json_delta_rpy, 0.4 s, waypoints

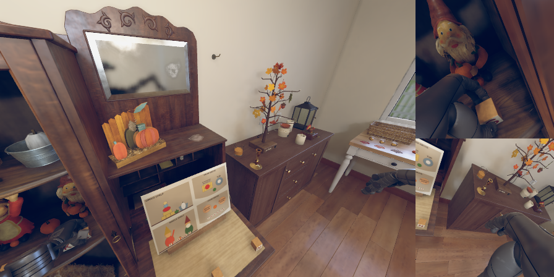R 312 -396 466, 0 0 -100, 99 14 0, 96, tips 15 -12 123, 21 106 124, 4 106 125, -13 107 122, -28 104 102. L 375 534 145, 35 5 -94, -73 -62 -30, 30, tips 14 -25 124, 23 -70 125, 6 -70 125, -10 -43 56, -22 -42 51. Base. Camera 83 7 745, 89 6 -45, 7 -100 0

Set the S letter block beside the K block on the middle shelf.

{"right": {"position": {"x": 0.2, "y": 0.1, "z": 0.0}, "thumb": {"thumb_x": -0.1, "thumb_y": 0.1, "thumb_z": 0.0}}, "left": {"position": {"x": 0.1, "y": 0.1, "z": 0.0}, "grip": 0.36, "thumb": {"thumb_x": -0.1, "thumb_y": 2.9, "thumb_z": 0.4}, "index": {"index_x": 0.1, "index_y": -3.4, "index_z": 0.2}, "middle": {"middle_x": 0.0, "middle_y": -3.6, "middle_z": 0.5}, "ring": {"ring_x": -0.1, "ring_y": -0.2, "ring_z": -0.1}, "little": {"little_x": 0.7, "little_y": 0.8, "little_z": 0.7}}, "base": {"forward": 0.0, "left": -0.1, "turn_left": 0.0}}
